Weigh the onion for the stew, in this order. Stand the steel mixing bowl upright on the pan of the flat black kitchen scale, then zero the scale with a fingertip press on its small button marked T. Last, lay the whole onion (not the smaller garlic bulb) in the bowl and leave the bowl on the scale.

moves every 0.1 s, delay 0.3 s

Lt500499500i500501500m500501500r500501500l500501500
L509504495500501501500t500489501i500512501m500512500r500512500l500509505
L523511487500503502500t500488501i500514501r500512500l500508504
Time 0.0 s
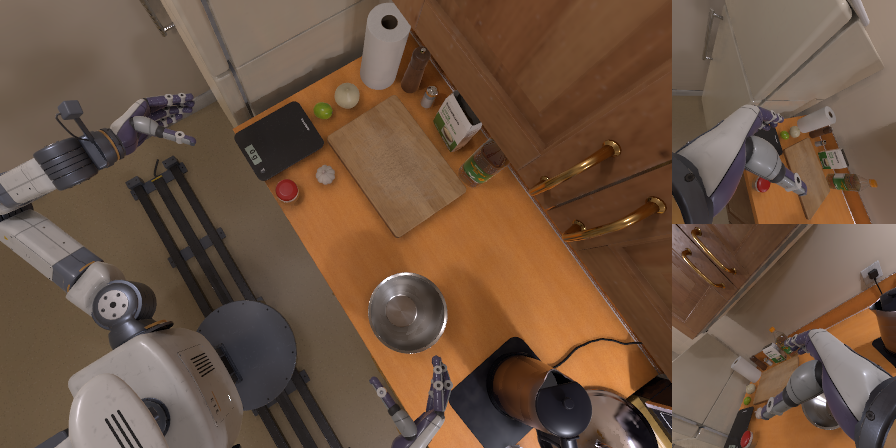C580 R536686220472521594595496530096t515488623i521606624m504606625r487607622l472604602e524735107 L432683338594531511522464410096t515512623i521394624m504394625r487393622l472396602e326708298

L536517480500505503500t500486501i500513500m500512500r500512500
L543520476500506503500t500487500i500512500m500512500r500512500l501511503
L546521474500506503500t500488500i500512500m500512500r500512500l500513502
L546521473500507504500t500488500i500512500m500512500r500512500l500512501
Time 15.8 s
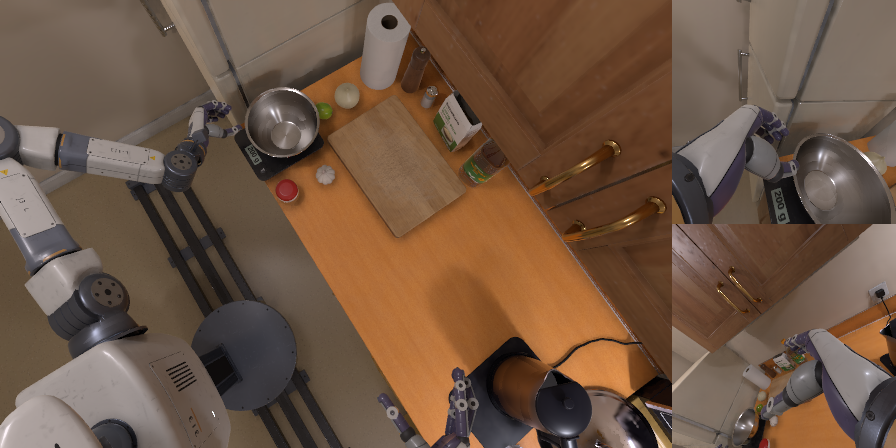C580 R536656220472521594595496530096t515488623i521606624m504606625r487607622l472604602e523705107 L438738363564564543550508414042t515482625i521425626m504425625r487424621l472422609e348672319

L502508474514509510500
L504510474514509510500
L506512473514510511500
L508514473514509511500
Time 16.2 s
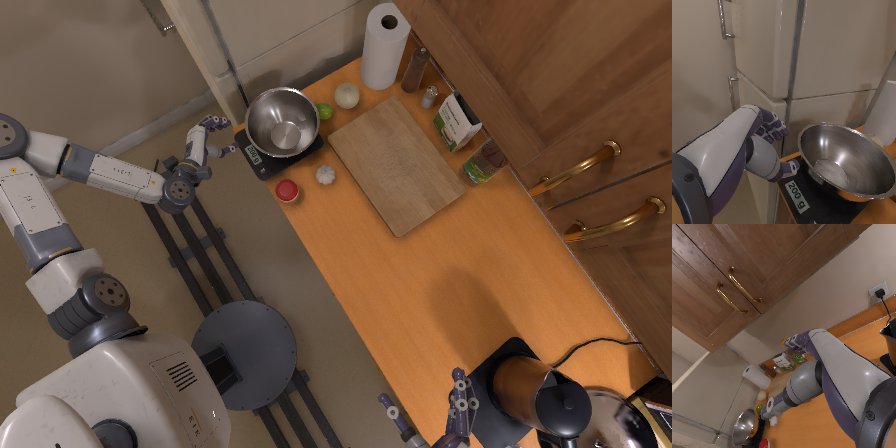C580 R536656220472521594595496530096t515488623i521606624m504606625r487607622l472604602e523705107 L437740353560565547535532412042t515482625i521425626m504425625r487424621l472422609e349674320

L510514472514509510500
L510515472513509510500
L510515473513510511500
L510515473514510511500
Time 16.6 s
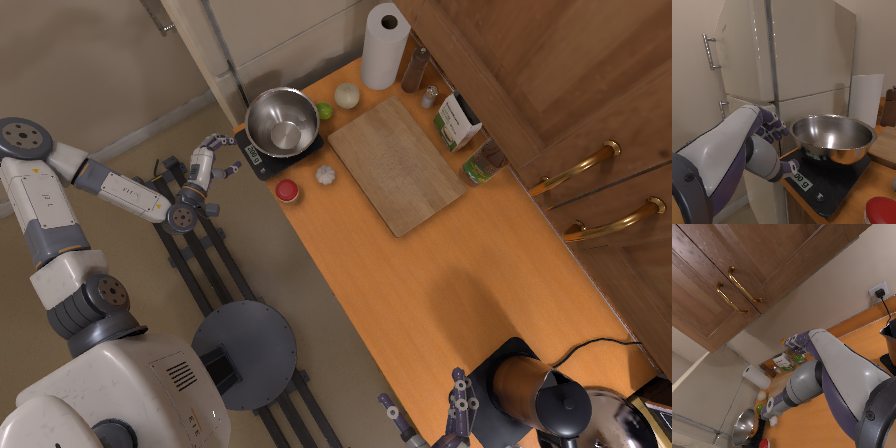C580 R536656220472521594595496530096t515488623i521606624m504606625r487607622l472604602e523705107 L440745342556564552516554417042t515482625i521425626m504425625r487424621l472422609e352684322

L508512478511507508500
L505506489505503504500
L502502497501501501500
L500500500
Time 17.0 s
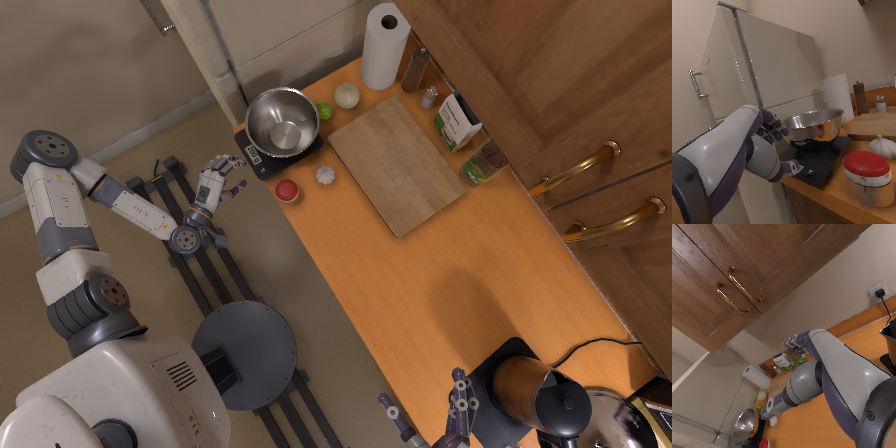C580 R536656220472521594595496530096t515488623i521606624m504606625r487607622l472604602e523705107 L444751331553562557496570428042t515482625i521425626m504425625r487424621l472422609e354698322

hold
Li500499500
Lt515493500i501490500m500495502r500499501
Lt540474493i502468495m500479503r499487502l499496500
Lt551453478i504446483m500446494r498463497l495485497
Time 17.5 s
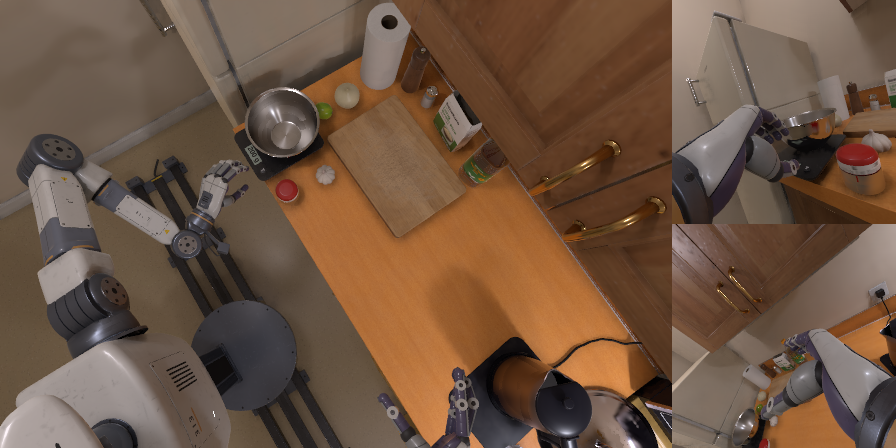C580 R536656220472521594595496530096t515488623i521606624m504606625r487607622l472604602e523705107 L445752329553562558494571430042t515482625i521425626m504425625r487424621l472422609e355702321

Lt536438461i504449476m500440485r496446485l492472490
Lt501437455i503465476m500453480r496450477l490464481
Lt486458468i502485487r498474485l494474483
Lt489483487i501495496m500490491r499490491l497489490
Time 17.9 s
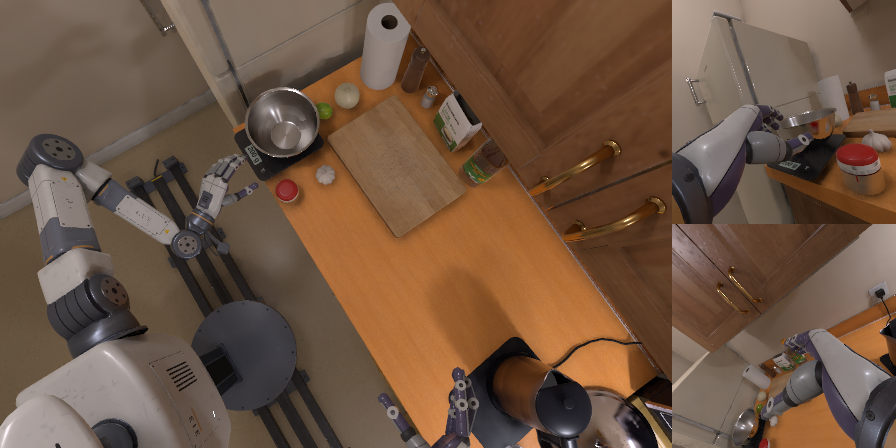C580 R536656220472521594595496530096t515488623i521606624m504606625r487607622l472604602e523705107 L445752329553562558494571430050t564449613i524381617m504386626r486398622l469412608e355702321

Lt498501502i497507507m500502501r500497497l499498497
Lt498515511i491536525m499538517r501521513l500505503
Lt488528514i490568528m500587505r504572514l505537514
Lt476540507i494576517m502592468r507595479l513572496
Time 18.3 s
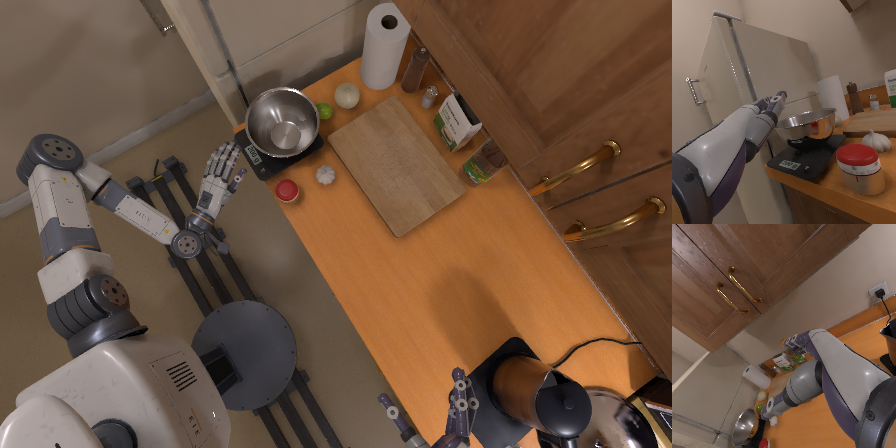C580 R536656220472521594595496530096t515488623i521606624m504606625r487607622l472604602e523705107 L445752329553562558494571430028t559398575i526358599m504352607r483360602l461382590e355702321

Lt469542495i500558502m503559450r506572453l515569467
Lt477530494m502519463r504528454l504539459
Lt487516495i501510497r501504479
Li500505499r500500492l504500494
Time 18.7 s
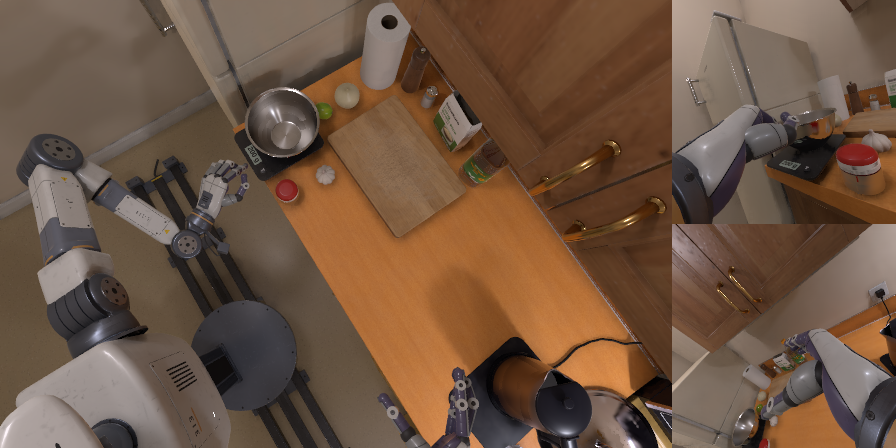C580 R536656220472521594595496530096t515488623i521606624m504606625r487607622l472604602e523705107 L445752329553562558494571430000t541431588i516432629m505449598r488448601l473440597e355702321

L501502501t497503498l502500497
L505508508
L510516515
L514523520
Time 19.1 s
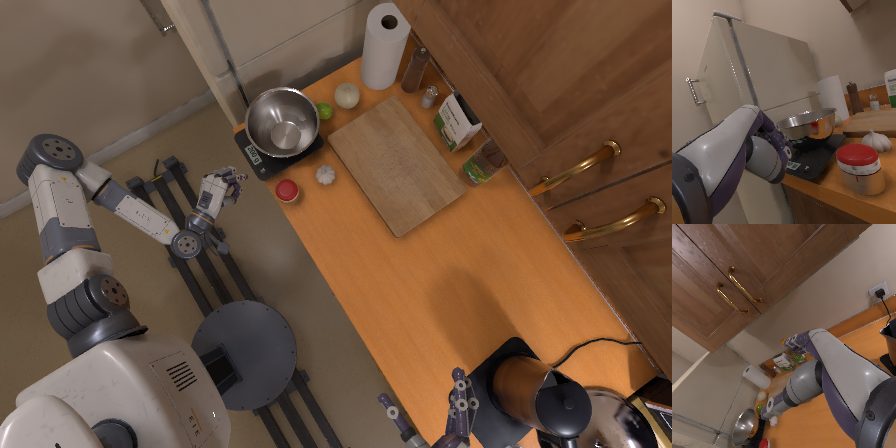C580 R536656220472521594595496530096t515488623i521606624m504606625r487607622l472604602e523705107 L445752329553562558494571430000t523454582i517451625m506456575r490460567l477462562e355702321

L515525521
L512525518
L508523513501501501500
L504521507
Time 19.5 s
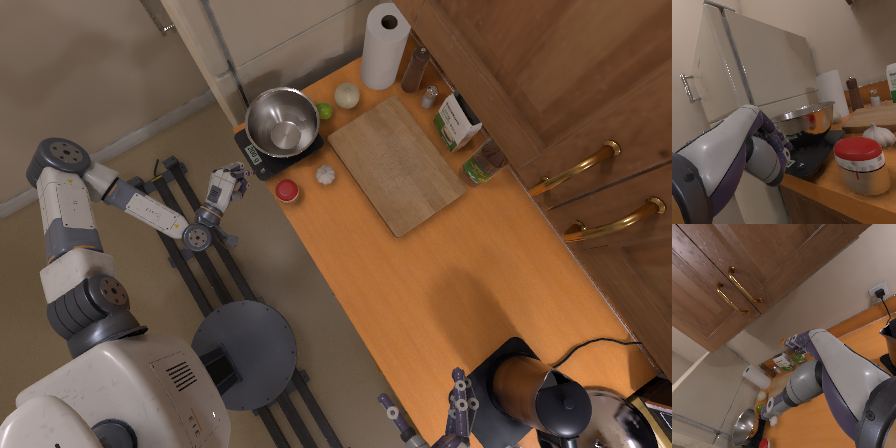C580 R536656220472521594595496530096t515488623i521606624m504606625r487607622l472604602e523705107 L449759336553562558494571430000t522456581i517452624m506456575r490460566l478462560e357706321

L502518502500500500500
L500515499
L500512500
L500508500i500502500
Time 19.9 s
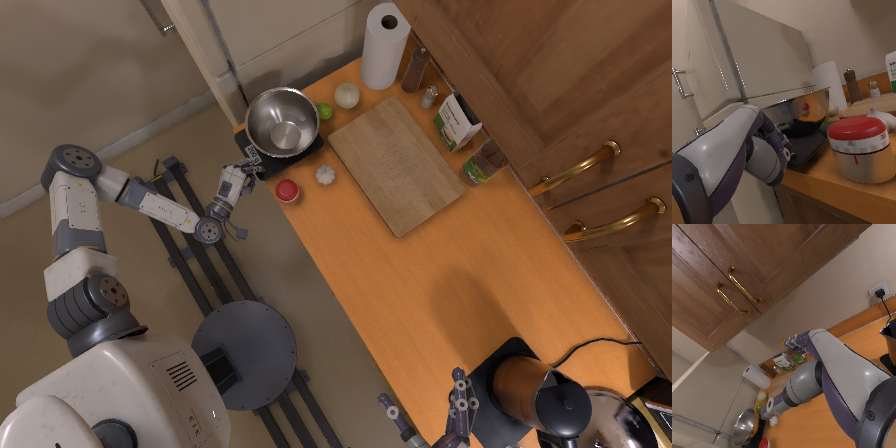C580 R536656220472521594595496530096t515488623i521606624m504606625r487607622l472604602e523705107 L452769340553561558493572431000t522456581i517452624m506456575r490460566l478462560e359713320

L499504500i500502500
L499494501i500502499
L499483500i501504499
L494474491i500501500
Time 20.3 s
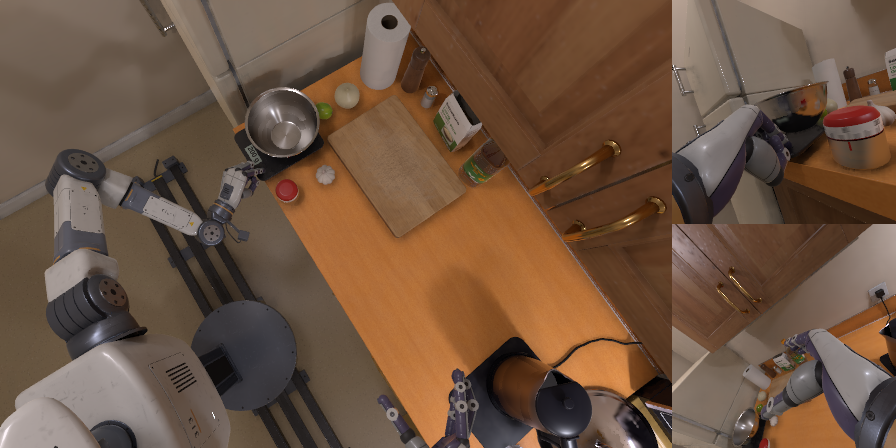C580 R536656219472521594595496530096t515488623i521606624m504606625r487607622l472604602e523705107 L452772340554561558494572431000t522456581i517449625m506456575r490460566l478462560e360716319

L489473482i500502500
L491483485i500501500
L497493494
hold
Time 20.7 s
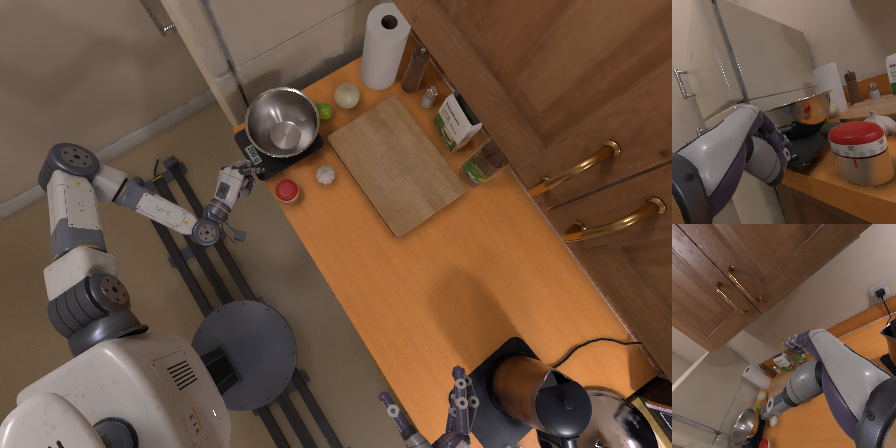C580 R536656220472521594595496530096t515488623i521606624m504606625r487607622l472604602e523705107 L450764338553562558493571430000t522456581i517451625m506456575r490460566l478462560e358712320

hold
hold
L505485505498499499500
L510469511496498499500
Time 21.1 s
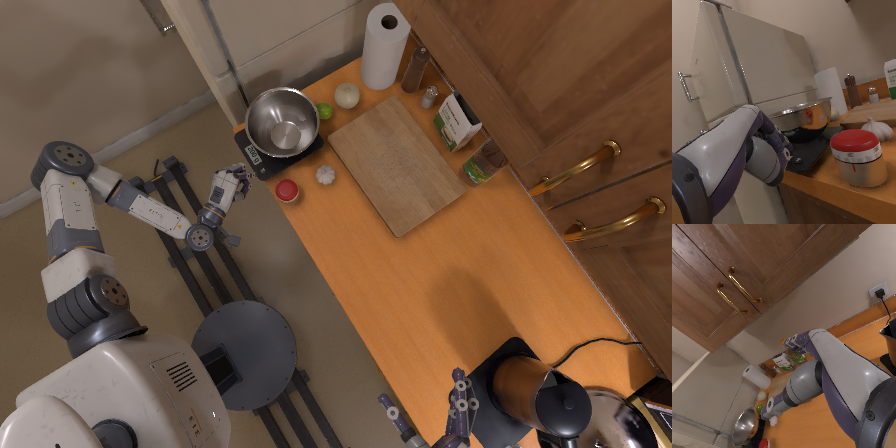C580 R536656220472521594595496530096t515488623i521606624m504606625r487607622l472604602e523705107 L449761335553562558493572430000t522456581i517453624m506456575r490460566l478462560e357709320

L516457516494497499500
L519453519492496498500
L523453523491495498500
L526457526490495498500e510490507
